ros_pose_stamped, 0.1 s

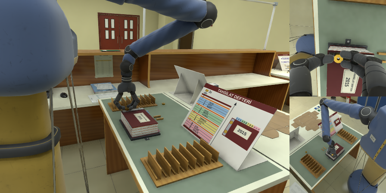R 371 -405 889, 0 0 -100, 28 -96 0, 16, tips 0 -22 158, 15 15 160, -15 19 160. Base. Camera -664 -379 1333, 94 -12 -33, -12 -99 3
pose: {position: {x: 0.3713, y: -0.4051, z: 0.8889}, orientation: {x: -0.990, y: -0.143, z: 0.001, w: 0.001}}
gripper: {position: 0.0163}
thumb: {thumb_x: 0.0000, thumb_y: -0.0218, thumb_z: 0.1582}
index: {index_x: 0.0152, index_y: 0.0149, index_z: 0.1597}
middle: {middle_x: -0.0152, middle_y: 0.0193, middle_z: 0.1603}
base: {forward: 0.0000, left: 0.0000, turn_left: 0.000}

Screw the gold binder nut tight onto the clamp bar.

pose: {position: {x: 0.3707, y: -0.4052, z: 0.8885}, orientation: {x: -0.998, y: 0.055, z: 0.002, w: 0.002}}
gripper: {position: 0.0000}
thumb: {thumb_x: 0.0000, thumb_y: -0.0136, thumb_z: 0.1546}
index: {index_x: 0.0152, index_y: 0.0098, index_z: 0.1567}
middle: {middle_x: -0.0152, middle_y: 0.0113, middle_z: 0.1568}
